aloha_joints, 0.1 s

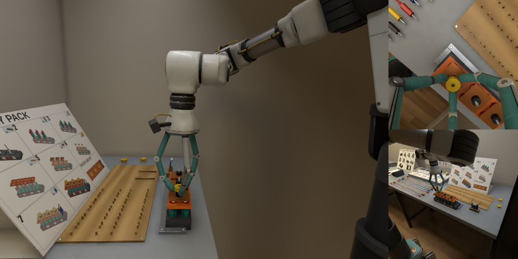R joints 62 57 -91 133 62 -83 153, 397 -190 94, 0 0 -100, 25 -97 0, 24, tips 0 -18 198, 15 9 199, -16 9 199. Torso joints 514. Base. Camera 405 304 351, -8 -98 -21, -100 7 5
[1.089, 1.000, -1.589, 2.328, 1.083, -1.452, 2.677, 0.13, 0.000, -0.018, 0.198, 0.015, 0.009, 0.199, -0.016, 0.009, 0.199, 0.514, 0.000, 0.000, 0.000]

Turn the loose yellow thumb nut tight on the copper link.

[1.150, 1.002, -1.655, 2.329, 1.096, -1.420, 2.048, 0.15, 0.000, -0.019, 0.198, 0.016, 0.010, 0.199, -0.018, 0.009, 0.199, 0.514, 0.000, 0.000, 0.000]
